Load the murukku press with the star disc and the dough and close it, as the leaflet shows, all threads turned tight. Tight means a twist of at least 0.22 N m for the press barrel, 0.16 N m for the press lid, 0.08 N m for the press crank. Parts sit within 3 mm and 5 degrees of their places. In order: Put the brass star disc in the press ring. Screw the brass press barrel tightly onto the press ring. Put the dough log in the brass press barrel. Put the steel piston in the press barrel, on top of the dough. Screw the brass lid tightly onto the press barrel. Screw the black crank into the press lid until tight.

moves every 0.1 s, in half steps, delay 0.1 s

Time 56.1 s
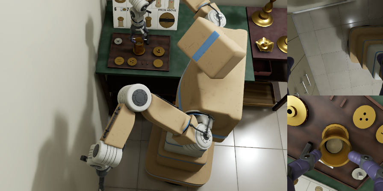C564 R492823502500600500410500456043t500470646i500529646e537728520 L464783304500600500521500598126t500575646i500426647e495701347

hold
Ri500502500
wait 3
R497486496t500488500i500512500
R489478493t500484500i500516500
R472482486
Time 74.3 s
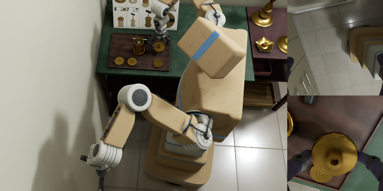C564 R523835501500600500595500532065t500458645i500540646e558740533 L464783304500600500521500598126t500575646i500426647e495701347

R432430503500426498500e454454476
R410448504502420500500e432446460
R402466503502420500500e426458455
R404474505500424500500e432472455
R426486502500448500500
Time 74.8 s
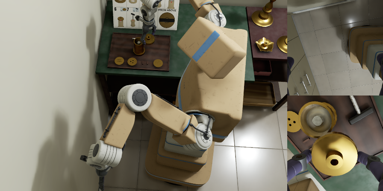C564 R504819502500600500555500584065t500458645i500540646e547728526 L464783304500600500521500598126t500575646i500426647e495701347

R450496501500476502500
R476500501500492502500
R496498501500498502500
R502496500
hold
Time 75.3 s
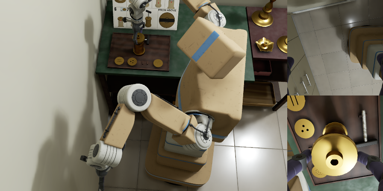C564 R492818503501600500532500595065t500458645i500540646e538727520 L464783304500600500521500598126t500575646i500426647e495701347

R502498498
R502508498
R504518499
R504522499
R504518499
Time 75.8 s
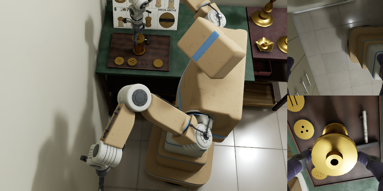C564 R492820503500600500532500595065t500458645i500540646e538728520 L464783304500600500521500598126t500575646i500426647e495701347

R502514498
R502514498
R502512498
R502506498500508502500
R502506500500544502500
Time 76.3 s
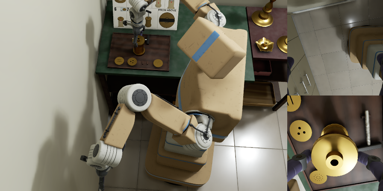C564 R492825503500600500533500595065t500458645i500540646e537730520 L464783304500600500521500598126t500575646i500426647e495701347

R502506500500584500500
R504506499498608500500
R504506499498610500500
R504506499500612500500e498516502
R504504499500610500500
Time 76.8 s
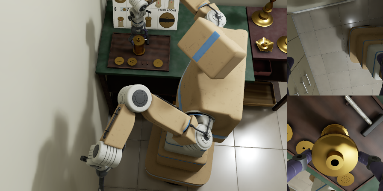C564 R492825503500600500586500551065t500459645i500540646e538734522 L464783304500600500521500598126t500575646i500426647e495701347

R504506497500610500500e498504500
R504506497500612502500
R504504497500612502500e498504498
R504504497498614500500e493498493
R502504498498610500500
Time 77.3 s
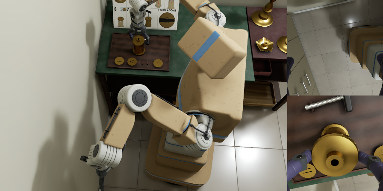C564 R492825503499600501589501455065t500458645i500540646e538735522 L464783304500600500521500598126t500575646i500426647e495701347

R502504498500610500500
R502504498500612500500e493500495
R502504498500614500500
R502504498500614500500
R502504498500610500500e493504495
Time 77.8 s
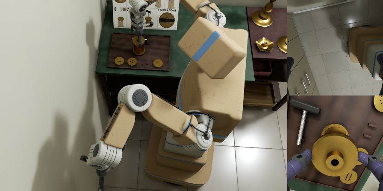C564 R492825503500600500510500400065t500458645i500540646e537734522 L464783304500600500521500598126t500575646i500426647e495701347

R502504498500612502500
R502504498500610502500e496506497
R502504498500610500500e493500495
R500504498500612500500
R500504500500610500500e496508499
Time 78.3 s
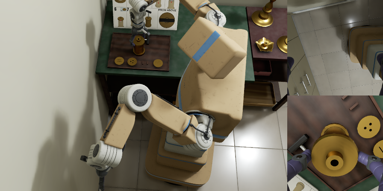C564 R492825503500600500421500438065t500458645i500540646e537735522 L464783304500600500521500598126t500575646i500426647e495701347

R502504500498610500500e496500497
R502504500498612500500
R502504500500606500500
R502504500500568500500e496506497
R502504498500528500500
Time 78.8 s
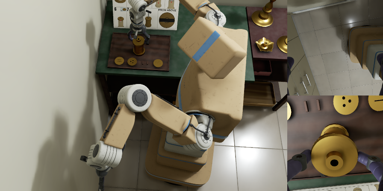C564 R492826503500600500405500530065t500458645i500540646e537736522 L464783304500600500521500598126t500575646i500426647e495701347

hold
hold
R502500500t500526495i500462489
R504494499t500509499i500486498
Rt500499500i500501500
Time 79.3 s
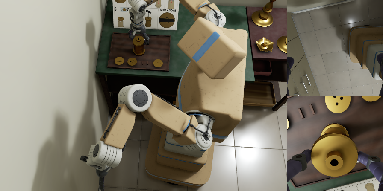C564 R492825503500600500409500542065t500458645i500540646e537735522 L464783304500600500521500598126t500575646i500426647e495701347

Rt500497500i500503500
Rt500496500i500504500
Rt500494500i500507500
Rt500497500
Rt500499501i500503501
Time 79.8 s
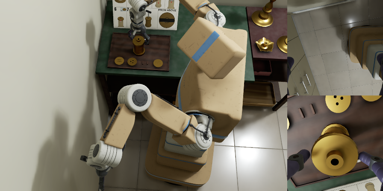C564 R492825503500600500409500542078t500451645i500546646e538735522 L464783304500600500521500598126t500575646i500426647e495701347

hold
R502496498500492500500
R502496498500456500500
R502498498500418500500
R504498497500398500500
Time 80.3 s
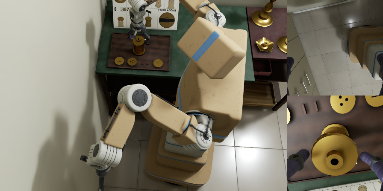C564 R492825503500600500403500522080t500451646i500548647e538735522 L464783304500600500521500598126t500575646i500426647e495701347

R504498499500394500500e495484495
R502496498500392500500
R502496498500394500500
R504498497500392500500
R502498500500394500500
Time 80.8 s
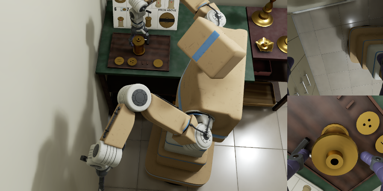C564 R492825503500600500426500432080t500451646i500548647e537732521 L464783304500600500521500598126t500575646i500426647e495701347

R502496500500394500500e493484491
R502496500500394500500e495494495
R502496498500392502500
R504498497500394500500
R502496500502394500500e496504499
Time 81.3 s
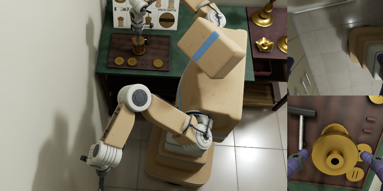C564 R492825503500600500514500401080t500451646i500548647e537730520 L464783304500600500521500598126t500575646i500426647e495701347

R502498500502392500500
R504498499500394500500
R502498498500394500500e496500497
R502496498500394500500
R502498500500394500500e496502497
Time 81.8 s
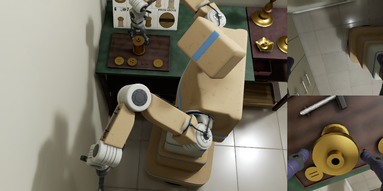C564 R492825503500600500590500456080t500451646i500548647e537729520 L464783304500600500521500598126t500575646i500426647e495701347

R502496498500394500500
R504498497500394500500e496502497
R504496497500392500500e498506500
R502498500500400500500
R502498500500438500500
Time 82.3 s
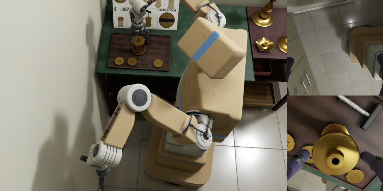C564 R492825503500600500587500548080t500451646i500548647e537730520 L464783304500600500521500598126t500575646i500426647e495701347

R502496500500474502500
hold
Rt500506500i500495500
Rt500512500i500489500
R502498498t500511500i500489500
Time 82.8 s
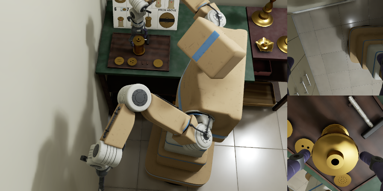C564 R492825503499600500576500565074t500455646i500546647e537729520 L464783304500600500521500598126t500575646i500426647e495701347

Rt500499500i500494500
Rt500510498i500483497
Rt500524495i500465491
Rt500534491i500453484
R502502498
R502506498500508500500t500535490i500451482
R504506499500544500500
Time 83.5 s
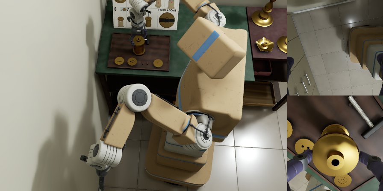C564 R492826503499600500576500565065t500460646i500541646e537729520 L464783304500600500521500598126t500575646i500426647e495701347

R504504499500582500500
R504504499500602500500
R504506499500606500500
R504504497500610500500
R504504497498608500500
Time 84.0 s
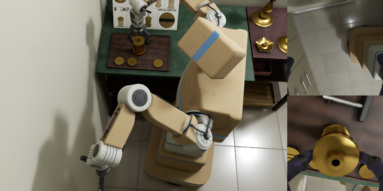C564 R492826503500600501600500502065t500460645i500542646e537733521 L464783304500600500521500598126t500575646i500426647e495701347

R504504497498608500500e498510500
R504504497500608500500
R502504498500608500500e493504495
R502504498500608500500
R502504498500608500500
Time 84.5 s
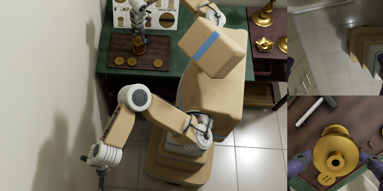C564 R492826503500600500558500419065t500460645i500541646e537735522 L464783304500600500521500598126t500575646i500426647e495701347

R502504498500608502500e496504497
R502504498500610502500e498496498
R502504498500608500500
R502504498500610500500e496504499
R500504498500608500500e496500499
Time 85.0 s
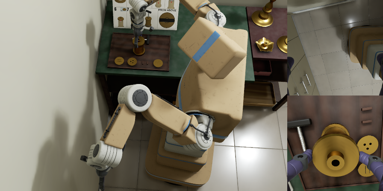C564 R492826503500600500466500406065t500460645i500541646e537735522 L464783304500600500521500598126t500575646i500426647e495701347

R500504498500608500500
R500504498500608500500e493504495
R500504498500608502500
R500504498500608502500e498506498
R502504500500608500500
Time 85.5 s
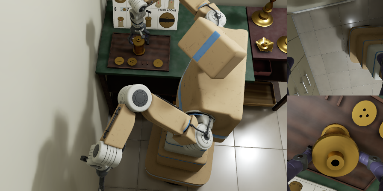C564 R492826503500600500403500475065t500459645i500541646e537736522 L464783304500600500521500598126t500575646i500426647e495701347

R502504500500602500500t500526494i500462490e498506500
R502498500500566502500t500509499i500486499
R502494500t500499500i500501500
R502494500t500497500i500503500
Rt500496500i500505500
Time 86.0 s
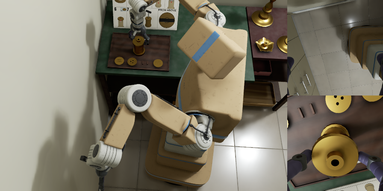C564 R492826503500600501409500541068t500457645i500542646e538736522 L464783304500600500521500598126t500575646i500426647e495701347

Rt500494500i500506500
hold
Rt500498500i500502500
hold
hold
R502474498500458500500e497470494
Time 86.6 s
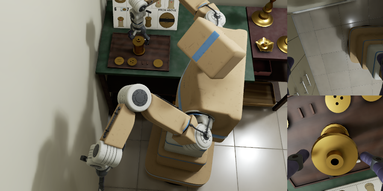C564 R492826503500600501409499541080t500451645i500548646e538736522 L464783304500600500521500598126t500575646i500426647e495701347

R502456498500414500500t500507501i500494500e496450488
R502464498500394500500t500513501i500488500
R504486499500396498500i500488500
R502496500502394498500t500511500i500488500
R502498500502392500500t500512500i500488500e491486489
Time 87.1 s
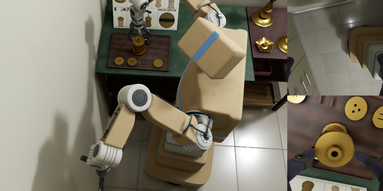C564 R492820503500600500403500475060t500462646i500539647e538729521 L464783304500600500521500598126t500575646i500426647e495701347

R502498498500392500500t500511500i500488500
R504498497500394500500t500508498i500488498
R504496497500392500500t500503500i500496500e496500497
R504496499500392500500t500509498i500489497
R502498500500394500500t500518494i500477491
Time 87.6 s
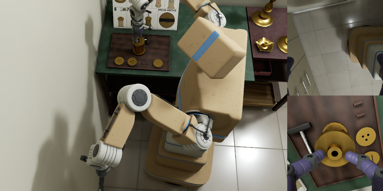C564 R492820503500600500467500406030t500476645i500523646e538726520 L464783304500600500521500598126t500575646i500426647e495701347

R502498498500394500500t500498500i500502501e493502495
R502498498502394500500
R504498501502394500500t500489503i500512504e496506499
R502496500500394500500t500496501i500505501
R502496500500394500500
